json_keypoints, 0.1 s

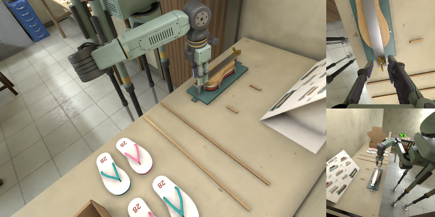R 516 -3 113, 1 0 -100, 98 -22 1, 37. Base. Camera 917 -437 632, -57 33 -76, 66 74 -17
{"arm": {"points": [515.5, -3.8, 232.6, 488.3, 2.7, 112.4, 544.2, -9.6, 112.8]}, "base": [0.0, 0.0, 0.000]}

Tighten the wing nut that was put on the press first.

{"arm": {"points": [515.3, -3.9, 220.6, 488.3, 2.7, 100.4, 544.2, -9.6, 100.8]}, "base": [-0.2, -0.1, 0.000]}
